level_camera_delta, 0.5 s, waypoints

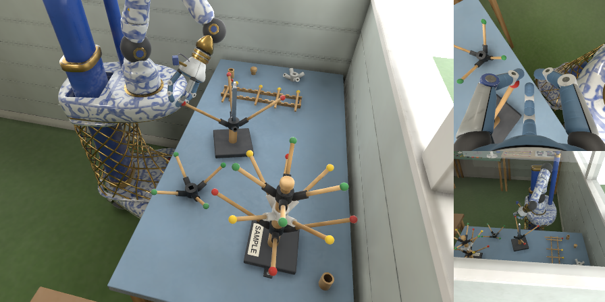R -156 619 843, -48 75 -45, -32 33 89, 21, tips 0 -19 147, 15 9 146, -16 9 147. Base. Camera 819, 1 71 70, 100 -1 0

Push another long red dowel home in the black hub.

R510506501501499500499t500501500i500500500m500500500 B501500501
